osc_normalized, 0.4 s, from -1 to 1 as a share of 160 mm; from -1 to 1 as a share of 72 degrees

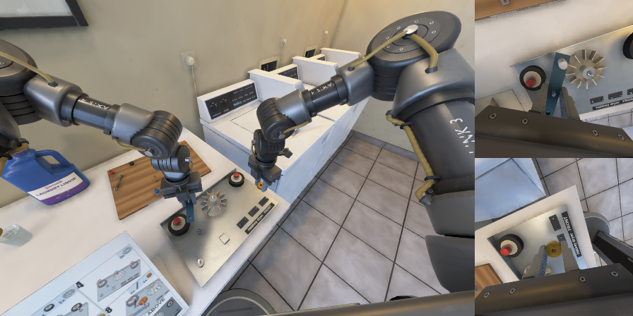R 479 -127 130, 0 0 -100, -86 -51 0, 27. L 435 133 128, 0 0 -100, 16 -99 0, 23. Base. Camera 132 -7 613, 72 -6 -69, -9 -100 0

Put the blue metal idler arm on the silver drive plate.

[0.000, 0.000, 0.000, 0.000, 0.000, 0.000, 0.61, -0.496, -0.275, 0.015, -0.002, -0.001, -0.539, 0.73, 0.000, 0.000, 0.000]
